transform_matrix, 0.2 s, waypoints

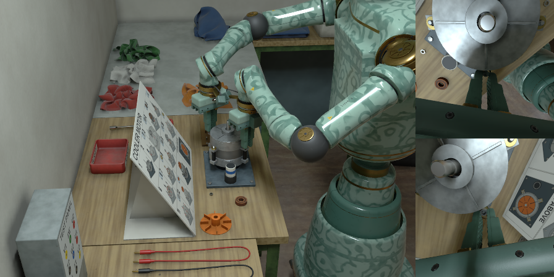R 538 -32 116, 0 1 -100, 85 52 0, 9. L 435 78 117, 0 -1 -100, -85 -52 0, 9. Base. Camera 633 1358 946, -5 -84 -53, -100 7 -1
right matrix: -0.525 0.851 -0.002 0.538 0.851 0.525 0.009 -0.032 0.009 0.003 -1.000 0.116; gripper: 0.009
left matrix: 0.522 -0.853 0.004 0.435 -0.853 -0.522 -0.009 0.078 0.010 0.002 -1.000 0.117; gripper: 0.009
base: 0.000 0.000 0.000

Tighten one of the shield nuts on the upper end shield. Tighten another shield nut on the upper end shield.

right matrix: -0.253 0.967 -0.008 0.535 0.967 0.253 0.011 -0.033 0.013 -0.005 -1.000 0.115; gripper: 0.007
left matrix: 0.250 -0.968 0.009 0.436 -0.968 -0.250 -0.012 0.078 0.014 -0.006 -1.000 0.116; gripper: 0.007
